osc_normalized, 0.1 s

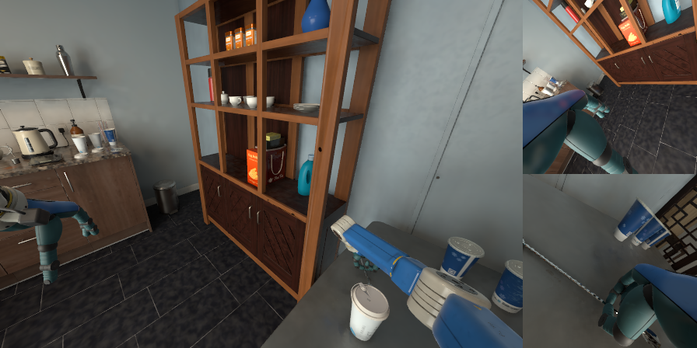R 595 -510 14, 0 0 -100, -44 -90 0, 0, tips 18 38 106, 20 52 108, 6 45 65. L 499 289 368, 0 0 -100, -100 0 0, 96, tips 15 12 123, 21 -106 124, 4 -106 125. Base. Camera 145 -18 660, 90 -17 -40, -19 -98 0

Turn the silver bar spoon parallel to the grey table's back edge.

[-0.020, -0.034, 0.001, 0.000, 0.000, 0.055, 1.00, 0.000, 0.000, 0.000, 0.000, 0.000, 0.000, 0.000, 0.000, 0.000, 0.000, 0.000, 0.000, 0.000, 0.000, 0.000, -1.00, 0.000, 0.000, 0.000, 0.000, 0.000, 0.000, 0.000, 0.000, 0.000, 0.000, 0.000, 0.000]
